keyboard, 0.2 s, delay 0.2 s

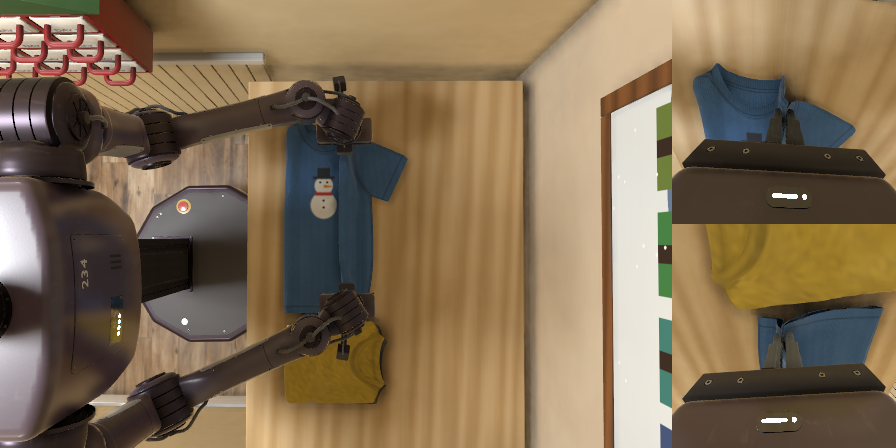R -1 1248 -133, 2 100 0, -100 2 -1, 4. L -7 1248 219, 1 100 -1, 100 -1 1, 5. Base. Camera 2092, -2 100 3, 100 2 0

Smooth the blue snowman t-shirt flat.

R> a3 r4 z2 L> a2 r5 i1
